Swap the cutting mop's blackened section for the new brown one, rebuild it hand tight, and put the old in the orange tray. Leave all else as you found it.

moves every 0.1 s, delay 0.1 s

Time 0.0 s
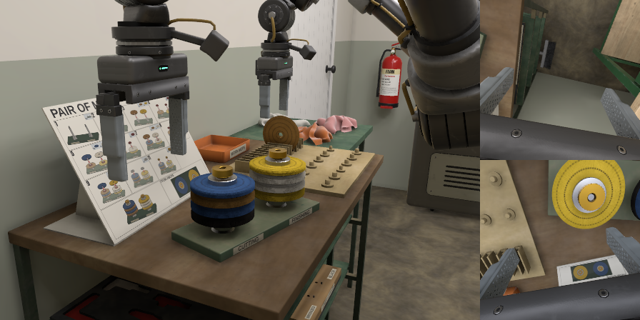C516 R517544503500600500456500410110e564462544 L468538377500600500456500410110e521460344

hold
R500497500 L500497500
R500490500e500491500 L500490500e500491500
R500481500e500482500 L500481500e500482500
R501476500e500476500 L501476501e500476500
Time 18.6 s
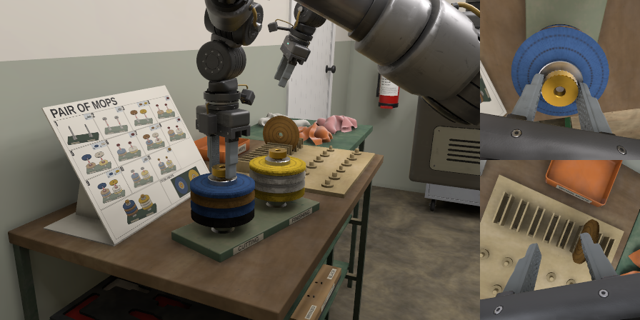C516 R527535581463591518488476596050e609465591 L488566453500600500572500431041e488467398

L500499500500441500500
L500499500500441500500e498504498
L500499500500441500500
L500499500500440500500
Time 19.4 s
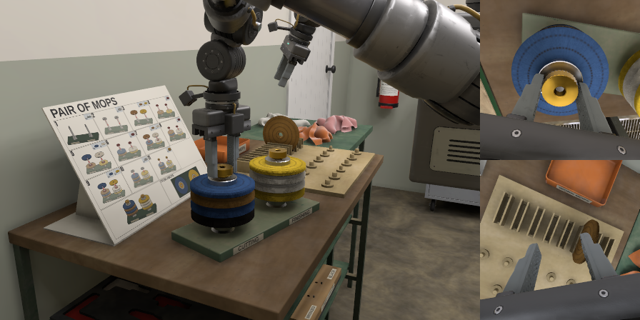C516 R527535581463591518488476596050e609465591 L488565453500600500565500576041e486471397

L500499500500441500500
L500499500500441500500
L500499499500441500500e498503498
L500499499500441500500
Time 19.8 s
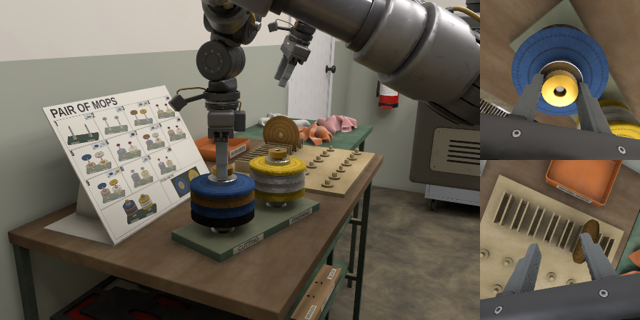C516 R527535581463591518488476596050e609465591 L488565453500600500491500600041e485473396

L500499500500441500500
L500499500500441500500
L500499500500441500500e499503499
L500499500500441500500
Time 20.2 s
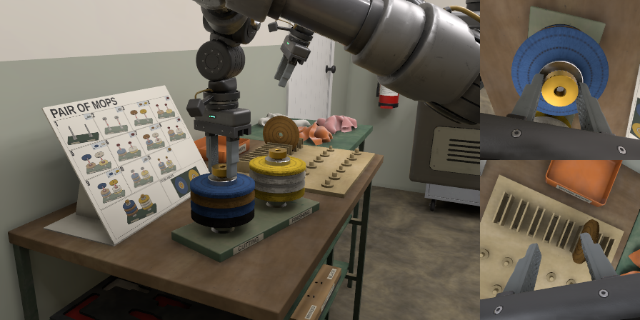C516 R527535581463591518488476596050e609465591 L488565453500600500421500562041e484475395

L500499500500441500500e503494501
L500499499500441500500e503493500
L500499499500442500500
L500499499500442500500
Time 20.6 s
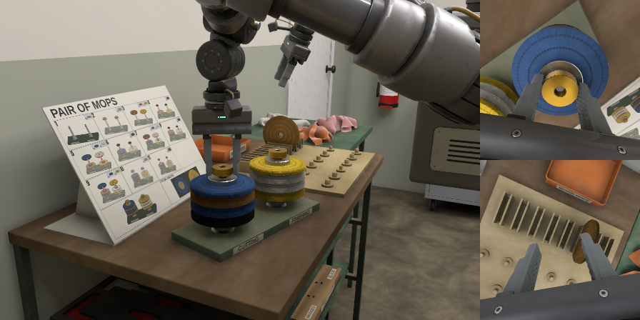C516 R527535581463591518488476596050e609465591 L488565453500600500400500495041e484474395

L500499499500445500500e499503500
L500499500500463500500
L500499500500484500500
hold
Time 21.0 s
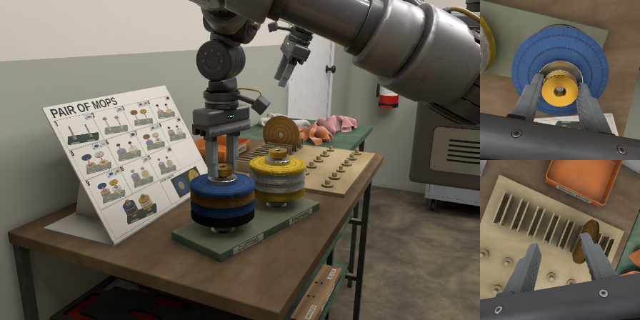C516 R527535581463591518488476596050e609465591 L488565453500600500434500425041e484476395

hold
L500499499500505500514
L500499499500512500511
L500499500500530500500
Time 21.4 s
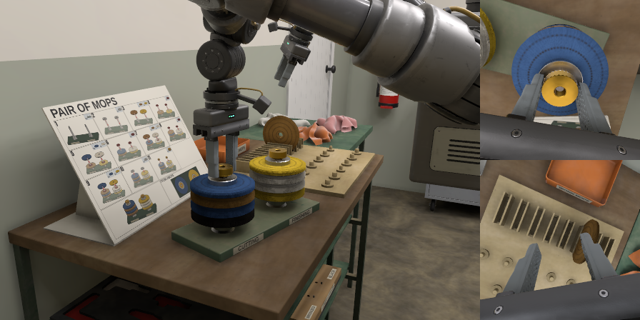C516 R527535581463591518488476596050e609465591 L488565453500600500435500424043e484476395

L500500500500547500500
L500500500500558500500e503494503
L501500500500559500500
L501500500500559500500
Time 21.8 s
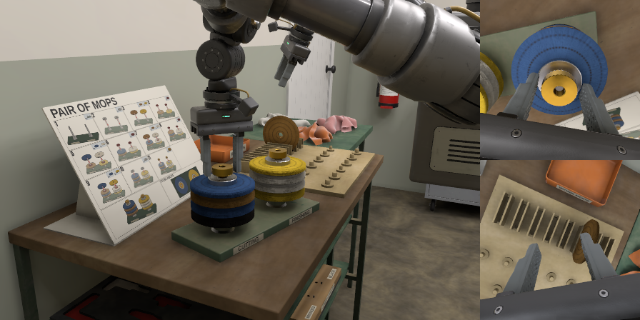C516 R527535581463591518488476596050e609465591 L487565453500600500404500470052e484475395

L501500500500560500500e503494502
L500500500500560500500
L500500500500560500500
L500500500500559500500e503494502
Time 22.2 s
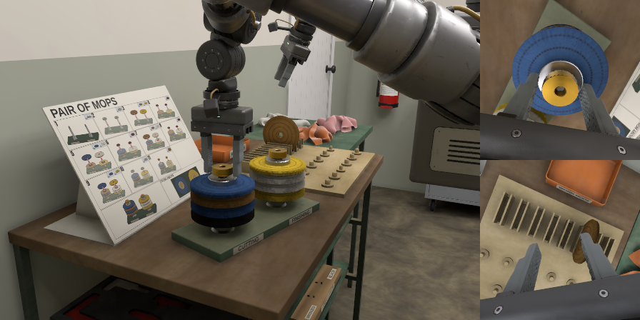C516 R527535581463591518488476596050e609465591 L488565453500600500413500550052e485472396

L500500500500559501500
L500499499500560501500
L500500500500559500500e502495501
L500500500500560500500
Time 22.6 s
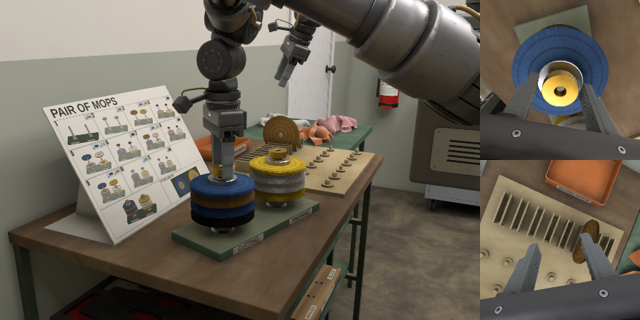C516 R527535581463591518488476596050e609465591 L488565453500600500476500597052e486470397

L500500500500560500500e504492503
L500500500500560500500
L500499500500560500500
L500500500500559500500
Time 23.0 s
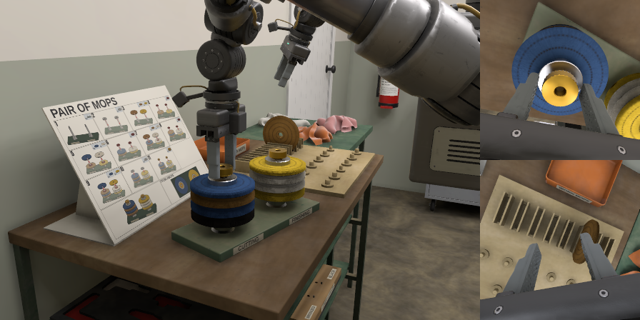C516 R527535581463591518488476596050e609465591 L488565453500600500556500583052e488467398

L500500500500559500500e504493502
L500500499500560500500
L500499500500559500500
L501500500500559500500e498502499
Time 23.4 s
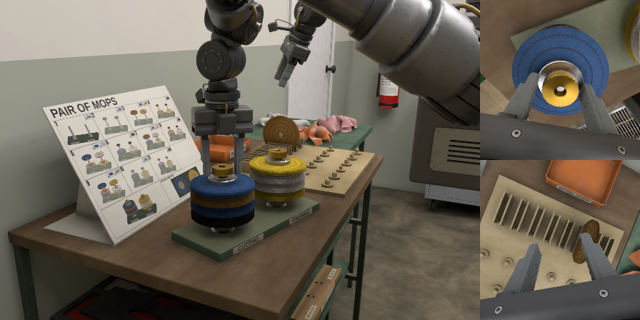C516 R527535581463591518488476596050e609465591 L488565453500600500599500517052e489465398

L500500500500559500500
L500500499500559500500
L500500500500560500500
L500500500500560500500
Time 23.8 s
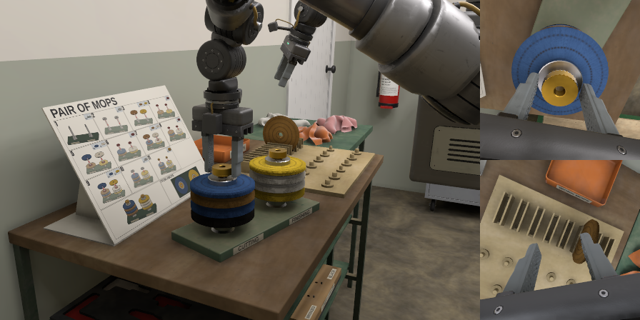C516 R527535581463591518488476596050e609465591 L488565453500600500580500440052e489465398

L500500500500560500500
L500500500500560500500e505493504
L500500500500555500460
L500499500500532500460
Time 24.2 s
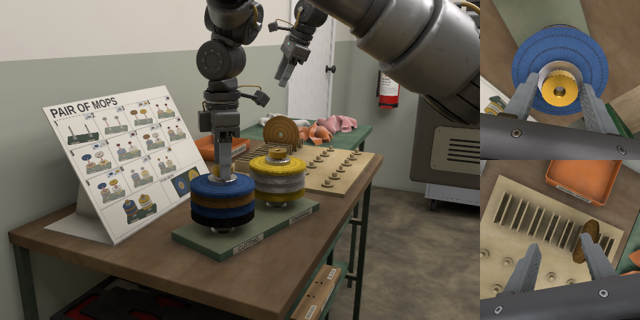C516 R527535581463591518488476596050e609465591 L488565453500600500510500401052e490464399

L501499500500504500460
L500500499500474500460
L500500499500453500490
L500500500500442500490
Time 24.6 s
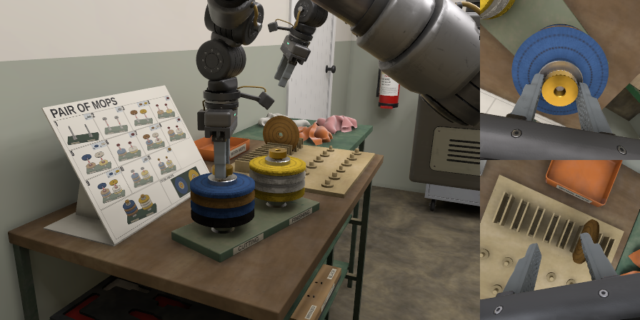C516 R527535581463591518488476596050e609465591 L488565453500600500495500400041e490463399

L500500500500440500490e498504500
L500500500500440500500
L500500500500440500500
L500500500500440500500
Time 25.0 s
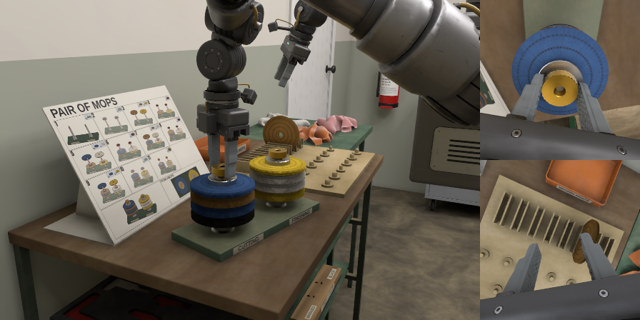C516 R527535581463591518488476596050e609465591 L488565453500600500568500427041e489465398

L500500500500440500500e497505498
L500500500500440500500
L500500500500440500500
L500500500500441500500e497505497
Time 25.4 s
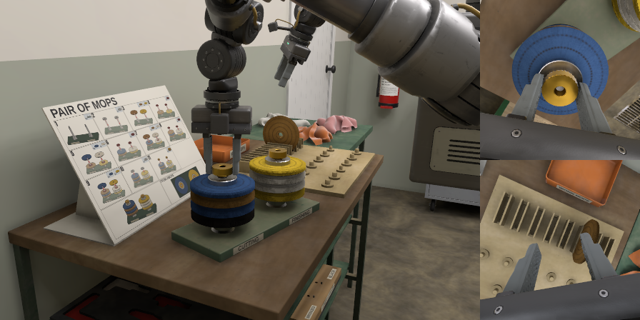C516 R527535581463591518488476596050e609465591 L488565453500600500600500501041e488468398

L500500500500441500500
L500499500500440500500
L500499500501440500500e498504497
L500499500500441500500
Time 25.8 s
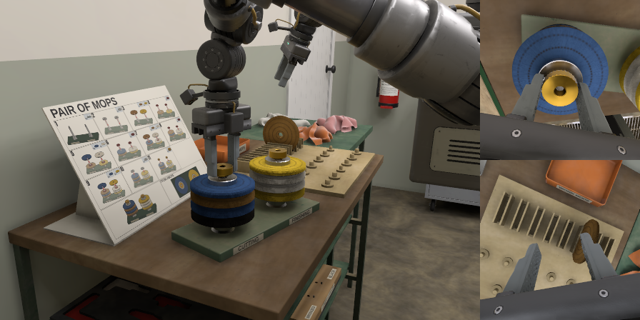C516 R527535581463591518488476596050e609465591 L488565453500600500568500573041e486470397

L500499500500441500500
L500499500500440500500
L500499500500440500500e498504498
L500499500500440500500
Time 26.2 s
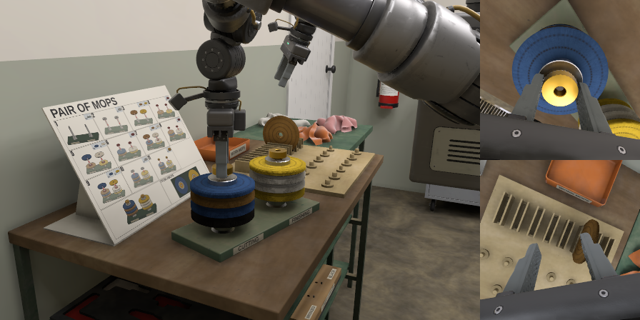C516 R527535581463591518488476596050e609465591 L488565453500600500493500600041e485472396

L500499500500441500500
L500499500500441500500e498504498
L500499500500441500500
L500499499500441501500
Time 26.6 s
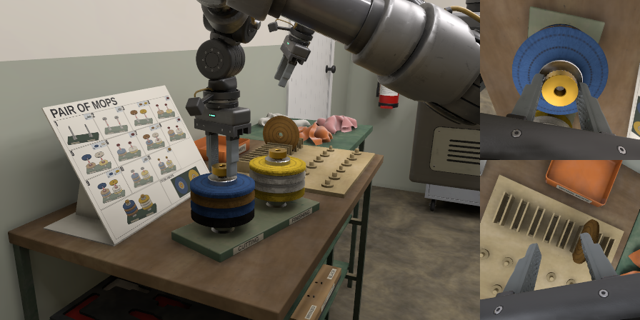C516 R527535581463591518488476596050e609465591 L488565453500600500422500563041e484474395

L500499499500440500500e499503499
L500499499500440500500e503493501
L500499499500440500500
L500499499500440500500e502497502
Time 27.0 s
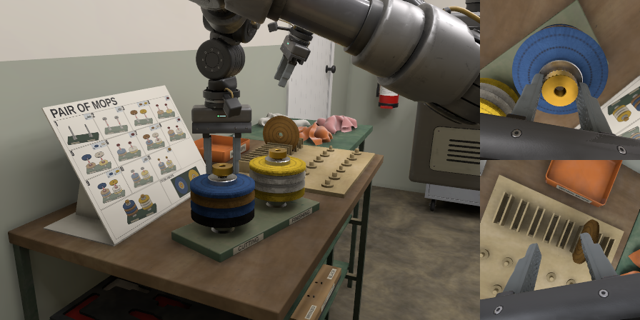C516 R527535581463591518488476596050e609465591 L488565453500600500401500487041e484475395

L500499499500444500500
L500499500500463500500
hold
hold
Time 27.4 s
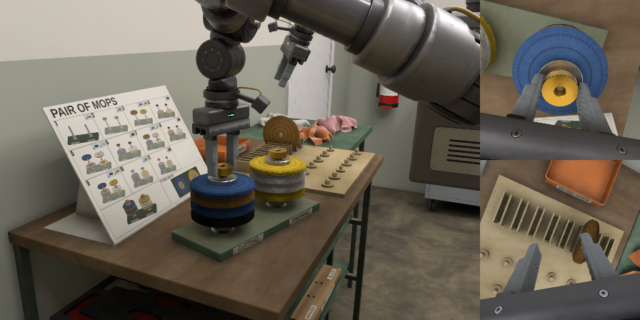C516 R527535581463591518488476596050e609465591 L488565453500600500434500425041e484475395

hold
L500499499500504500514
L500499499500512500511
L500499499500530500500
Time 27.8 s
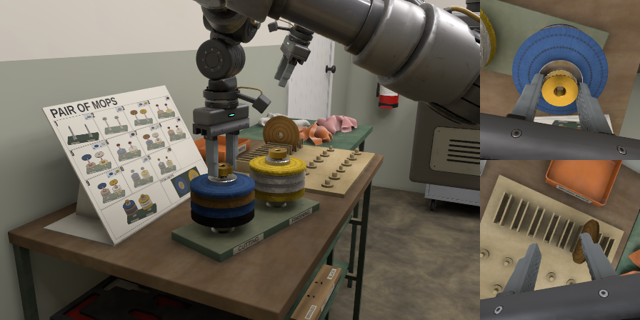C516 R527535581463591518488476596050e609465591 L488565453500600500433500426042e484475395

L501500500500547500500e503494503
L501500500500557500500
L500500500500559500500
L500500500500559500500
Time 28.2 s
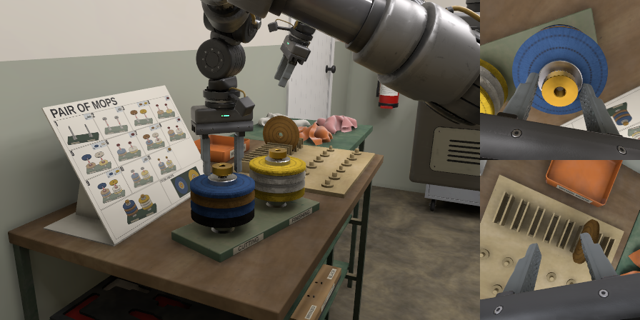C516 R527535581463591518488476596050e609465591 L488565453500600500402500480052e485473395

L500500500500559500500e503493503
L500500500500560501500
L500500500500560501500
L500500500500560500500e503494502
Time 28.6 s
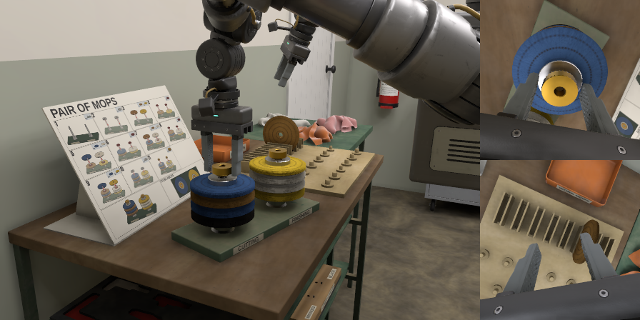C516 R527535581463591518488476596050e609465591 L488565453500600500418500558052e486471396

L500499500500559500500
L500499500500560500500
L500500500500560500500
L500500499500560500500e504493502
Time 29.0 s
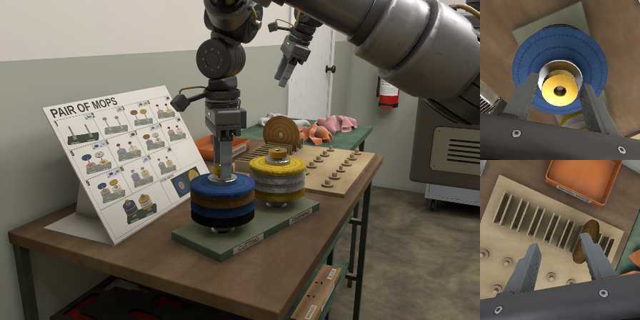C516 R527535581463591518488476596050e609465591 L488565453500600500487500599052e487469397

L500500500500559500500
L501499500500559500500
L500500500500560500500
L500500500500559500500e504493501
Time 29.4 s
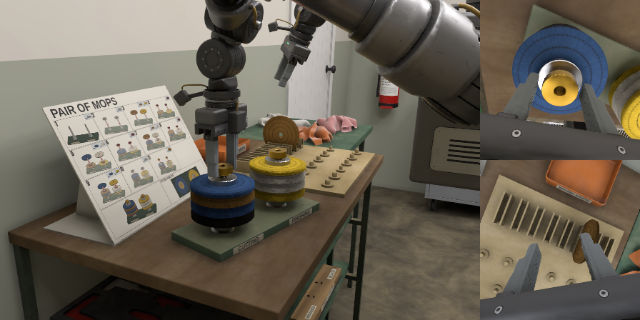C516 R527535581463591518488476596050e609465591 L488565453500600500563500577052e488467398

L500500500500559500500
L500500499500559500500
L501500500500559500500
L500500500500559500500e498502498
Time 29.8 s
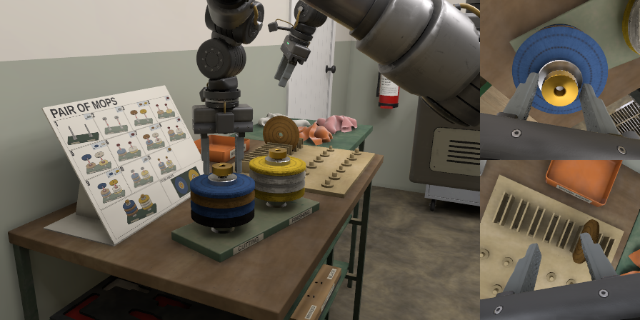C516 R527535581463591518488476596050e609465591 L488565453500600500600500507052e489465399

L500500500500560500500
L500500499500560499500
L500500500500559500500
L500500500500559500500e499502499
